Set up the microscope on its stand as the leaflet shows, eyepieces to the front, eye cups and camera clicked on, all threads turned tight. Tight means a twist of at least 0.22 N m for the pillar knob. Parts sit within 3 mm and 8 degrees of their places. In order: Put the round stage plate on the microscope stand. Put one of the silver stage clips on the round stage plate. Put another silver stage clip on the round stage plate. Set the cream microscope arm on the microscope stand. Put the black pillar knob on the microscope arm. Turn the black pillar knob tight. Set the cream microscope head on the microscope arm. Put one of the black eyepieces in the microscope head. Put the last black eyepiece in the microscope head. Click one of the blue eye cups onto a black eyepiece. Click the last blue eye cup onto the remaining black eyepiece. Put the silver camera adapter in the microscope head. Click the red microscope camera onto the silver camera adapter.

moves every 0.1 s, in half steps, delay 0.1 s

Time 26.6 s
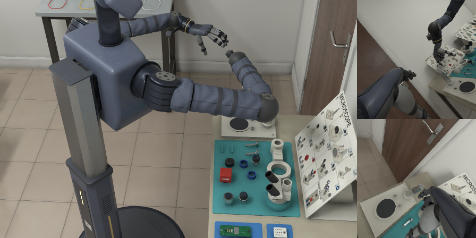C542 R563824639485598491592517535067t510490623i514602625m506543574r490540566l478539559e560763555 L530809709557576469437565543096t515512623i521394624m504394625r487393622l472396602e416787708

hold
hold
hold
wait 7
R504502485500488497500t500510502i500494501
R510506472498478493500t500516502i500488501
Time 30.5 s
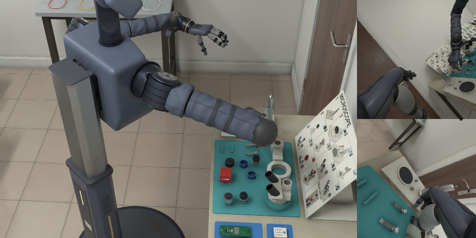C542 R570855620534594498506500600011t515528624i515565626m506544574r490540566l479539560e556765530 L530809709557576469437565543096t515512623i521394624m504394625r487393622l472396602e416787708

R499532502501502498500
R499540502
R500538500500502500500
R499532502
R500522500
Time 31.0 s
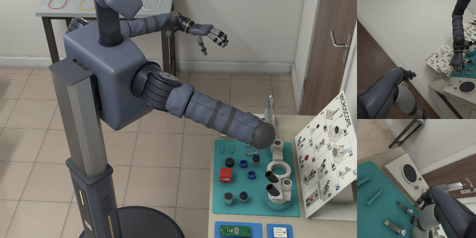C542 R570862620534594497508500600011t515528624i515565626m506544574r490540566l479539560e555771532 L530809709557576469437565543096t515512623i521394624m504394625r487393622l472396602e416787708

R498512499
R498504499
hold
hold
Rt500505500i500494500
hold
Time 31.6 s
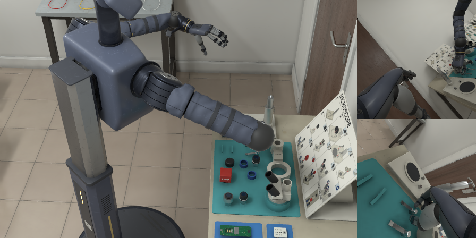C542 R570865620534594497508500600011t515528624i515565626m506544574r490540566l479539560e554773532 L530809709557576469437565543096t515512623i521394624m504394625r487393622l472396602e416787708

Rt500505500i500494500
Rt500504500i501494500
Rt500504500i501494500
Rt500501500i500496499
Rt501506498i501493497m500500499r500500499l500500499
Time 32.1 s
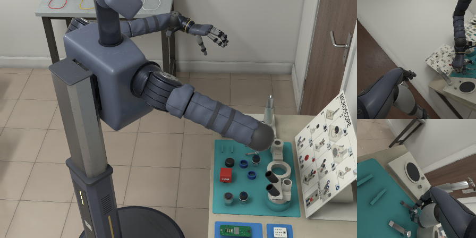C542 R570865620534594497508500600002t515534625i516558627m506544574r490540566l479539560e554773532 L530809709557576469437565543096t515512623i521394624m504394625r487393622l472396602e416787708

Rt501510496i502489495m500500497r500500497l501500497
Rt501511496
Rt501509497i502491497m500500497r500500497l501501497
Rt501505499i501495499m500500497r500500497l500500497
Rt501503499m500500497
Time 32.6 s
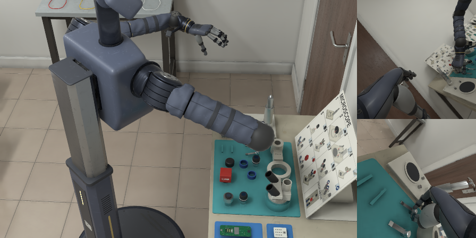C542 R570865620534594497508500600001t515535624i516557626m506544571r490540562l479540556e554773532 L530809709557576469437565543096t515512623i521394624m504394625r487393622l472396602e416787708

Ri500495498m500500497r500501498l500501498
R500488500m500500497
R500468500
R500450503
R501440508
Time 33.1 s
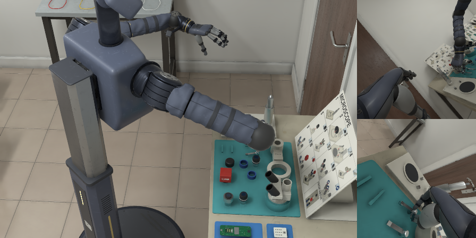C542 R570861620534594497508500600002t515533624i516557625m506544567r490541560l479541554e555769531 L530809709557576469437565543096t515512623i521394624m504394625r487393622l472396602e416787708

R499438524e514464508
R499436543
R499442563
R496454579500502500500
R495472590
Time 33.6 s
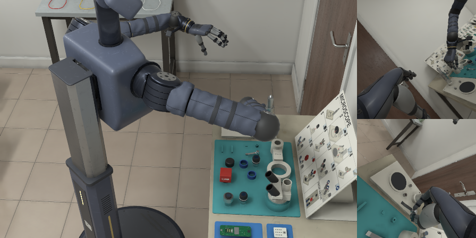C542 R570845631534594497508500600002t515533624i516557625m506544566r490541560l479541554e559763539 L530809709557576469437565543096t515512623i521394624m504394625r487393622l472396602e416787708

R495488596
R496508592e502512588
R498526580t501506499e494522585
R497540562t501507498i501495498r499501499e489528565
R496550540t501508498i501493498m500500499r499501498l500500499e486534547
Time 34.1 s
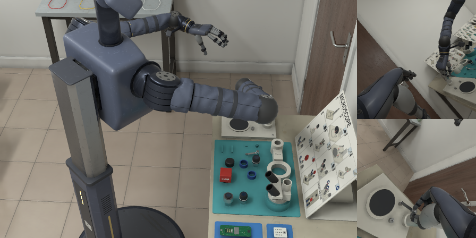C542 R569847654534594497509500600001t515534624i516557625m506544566r490541560l479541554e559767560 L530809709557576469437564543096t515512623i521394624m504394625r487393622l472396602e416787708

R498550522501502498500t501509498i501492498m500501498l500501498e485534532
R499544507t501510497i502491497m500501497r500501498
R500530500t501508497r500501498
Rt500504499i500495499
Ri500496499m500499501r500500501l500500501
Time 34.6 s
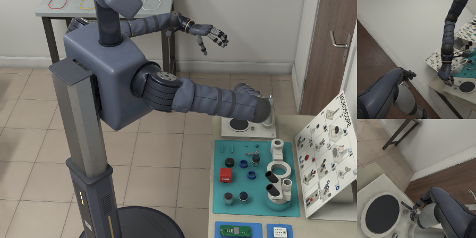C542 R569857658535594497510500600001t515534624i517557625m506545564r490543557l478542552e556773565 L530809709557576469437564543096t515512623i521394624m504394625r487393622l472396602e416787708

Rm500499502l500499501
Rm500499503r500499502l501499502
R500500500
hold
hold
hold
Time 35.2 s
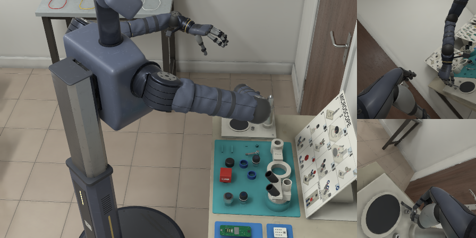C542 R569857658535594497510500600001t515534624i516557626m506544566r490542559l479541554e556773565 L530809709557576469437565543096t515512623i521394624m504394625r487393622l472396602e416787708

hold
R500504500500502500500
R500508500500504500500
R498508499500504500500
R498508499
R498508499
R500510500
